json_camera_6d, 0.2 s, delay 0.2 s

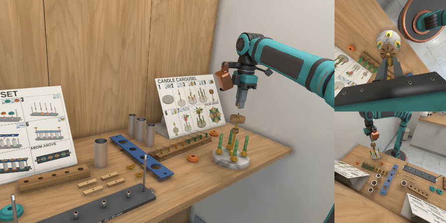R 283 -29 997, -8 95 31, 18 32 -93, 16. Camera 517, 8 -94 -32
{"arm": {"position": [0.283, -0.029, 0.997], "rotation": [0.980, 0.022, 0.198, 0.181, 0.324, -0.929], "gripper": 0.016}}

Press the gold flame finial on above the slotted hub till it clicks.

{"arm": {"position": [0.286, -0.022, 1.006], "rotation": [0.984, 0.025, 0.176, 0.158, 0.330, -0.931], "gripper": 0.000}}
